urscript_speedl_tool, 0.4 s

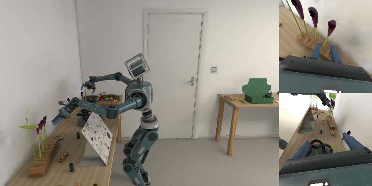R -544 507 1856, -7 34 -94, -93 -37 -7, 110. L -619 573 1227, -69 59 -42, -54 -2 84, 32. Base. Camera 837, 0 28 96, 100 0 0

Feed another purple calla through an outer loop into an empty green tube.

speedl(in_tool([0.000, 0.000, 0.000, 0.00, 0.00, 0.00]), a=5) # right
rq_move(0) # right
speedl(in_tool([-0.006, 0.005, 0.170, -0.03, 0.01, 0.05]), a=5) # left
rq_move(201) # left
set_base([0.000, 0.000, 0.000])
